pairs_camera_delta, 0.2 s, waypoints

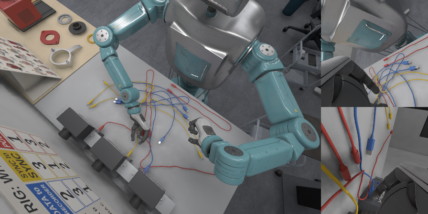R -114 162 738, -37 90 22, 91 40 -12, 12, tips 15 28 124, 15 66 125, 6 43 74. L 113 100 563, -34 33 88, -5 93 -37, 12, tips 15 -28 124, 15 -66 126, 6 -43 74. Base. Camera 809, 4 -37 -93

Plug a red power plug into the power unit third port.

R: position x=+16 y=-39 z=+14 rotation rx=+0.3 ry=-3.8 rz=-10.6 grip=-1 thumb thumb_x=+0 thumb_y=+0 thumb_z=+0 index index_x=+0 index_y=-1 index_z=+0 middle middle_x=+0 middle_y=+0 middle_z=-1 | L: position x=+0 y=+0 z=+0 grip=+1 thumb thumb_x=+0 thumb_y=+0 thumb_z=+0 index index_x=+0 index_y=+0 index_z=+0 middle middle_x=+0 middle_y=-1 middle_z=+0 | base forward=+0 left=+0 turn_left=+0.0
